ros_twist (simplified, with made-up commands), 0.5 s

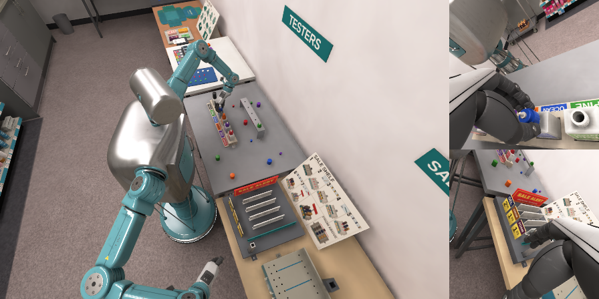R 280 -484 188, 0 0 -100, 50 86 0, 96, tips 15 -12 123, 21 106 124, 4 106 125. L 270 490 101, -2 1 -100, 59 81 0, 20, tips 15 -27 125, 23 -61 126, 7 -63 125. Base. Camera 355 -535 1114, -4 56 -83, 100 4 -2

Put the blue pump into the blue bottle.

right_twist: {linear: {x: 0.000, y: 0.000, z: 0.000}, angular: {x: 0.00, y: 0.00, z: 0.00}}
right_gripper: {position: 0.096}
right_thumb: {thumb_x: 0.000, thumb_y: 0.000, thumb_z: 0.000}
right_index: {index_x: 0.000, index_y: 0.000, index_z: 0.000}
right_middle: {middle_x: 0.000, middle_y: 0.000, middle_z: 0.000}
left_twist: {linear: {x: 0.000, y: 0.000, z: -0.001}, angular: {x: 0.00, y: 0.00, z: 0.11}}
left_gripper: {position: 0.023}
left_thumb: {thumb_x: -0.003, thumb_y: 0.025, thumb_z: 0.005}
left_index: {index_x: 0.003, index_y: -0.020, index_z: 0.005}
left_middle: {middle_x: 0.000, middle_y: -0.014, middle_z: 0.004}
cmd_vel: {linear: {x: 0.000, y: 0.000}, angular: {z: 0.000}}
